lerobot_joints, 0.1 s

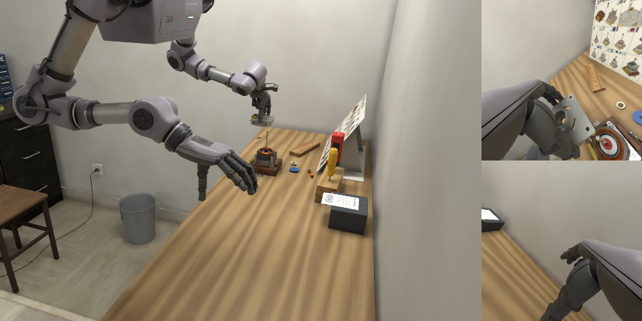R joints -40 8 138 0 -40 0, 322 -291 287, 35 -8 -93, 93 13 34, 96, tips 15 -12 123, 26 105 124, 5 106 125, -16 106 122, -40 102 103. L joints -38 30 123 -12 -93 107, 207 475 216, -1 0 -100, -1 -100 0, 82, tips 15 1 124, 25 -96 125, 5 -97 125, -12 -43 55, -28 -40 51. Torso joints 698. Base. Camera 544 -918 658, -27 87 -41, 95 31 3
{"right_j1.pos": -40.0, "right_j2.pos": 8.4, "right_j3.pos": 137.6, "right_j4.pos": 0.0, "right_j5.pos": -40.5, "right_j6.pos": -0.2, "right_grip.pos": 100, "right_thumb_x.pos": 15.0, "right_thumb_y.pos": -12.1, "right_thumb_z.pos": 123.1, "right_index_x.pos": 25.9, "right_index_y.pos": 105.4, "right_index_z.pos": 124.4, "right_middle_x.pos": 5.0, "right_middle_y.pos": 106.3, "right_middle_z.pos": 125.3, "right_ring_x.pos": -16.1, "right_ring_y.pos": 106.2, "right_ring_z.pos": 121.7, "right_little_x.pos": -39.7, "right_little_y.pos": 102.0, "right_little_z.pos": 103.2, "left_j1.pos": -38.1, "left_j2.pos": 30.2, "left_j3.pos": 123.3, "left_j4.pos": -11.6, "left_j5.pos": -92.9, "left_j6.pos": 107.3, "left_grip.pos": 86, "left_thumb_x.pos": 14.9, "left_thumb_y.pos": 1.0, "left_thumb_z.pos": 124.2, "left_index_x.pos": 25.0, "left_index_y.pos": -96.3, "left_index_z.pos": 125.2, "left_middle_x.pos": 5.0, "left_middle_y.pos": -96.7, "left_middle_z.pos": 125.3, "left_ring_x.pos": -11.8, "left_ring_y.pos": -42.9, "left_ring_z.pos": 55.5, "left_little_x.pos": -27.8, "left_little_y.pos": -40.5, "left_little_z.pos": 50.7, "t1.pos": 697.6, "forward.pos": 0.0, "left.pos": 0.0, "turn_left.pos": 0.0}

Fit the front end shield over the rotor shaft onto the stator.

{"right_j1.pos": -40.0, "right_j2.pos": 8.4, "right_j3.pos": 137.6, "right_j4.pos": 0.0, "right_j5.pos": -40.5, "right_j6.pos": -0.3, "right_grip.pos": 100, "right_thumb_x.pos": 15.0, "right_thumb_y.pos": -12.0, "right_thumb_z.pos": 123.1, "right_index_x.pos": 25.9, "right_index_y.pos": 105.4, "right_index_z.pos": 124.4, "right_middle_x.pos": 5.0, "right_middle_y.pos": 106.3, "right_middle_z.pos": 125.3, "right_ring_x.pos": -16.1, "right_ring_y.pos": 106.2, "right_ring_z.pos": 121.8, "right_little_x.pos": -39.7, "right_little_y.pos": 102.0, "right_little_z.pos": 103.2, "left_j1.pos": -37.6, "left_j2.pos": 28.6, "left_j3.pos": 121.2, "left_j4.pos": -13.3, "left_j5.pos": -90.7, "left_j6.pos": 107.0, "left_grip.pos": 70, "left_thumb_x.pos": 16.9, "left_thumb_y.pos": -24.1, "left_thumb_z.pos": 124.2, "left_index_x.pos": 24.0, "left_index_y.pos": -84.0, "left_index_z.pos": 126.3, "left_middle_x.pos": 5.0, "left_middle_y.pos": -85.1, "left_middle_z.pos": 125.2, "left_ring_x.pos": -11.6, "left_ring_y.pos": -42.5, "left_ring_z.pos": 55.9, "left_little_x.pos": -27.6, "left_little_y.pos": -40.6, "left_little_z.pos": 50.7, "t1.pos": 697.6, "forward.pos": 0.0, "left.pos": 0.0, "turn_left.pos": 0.0}
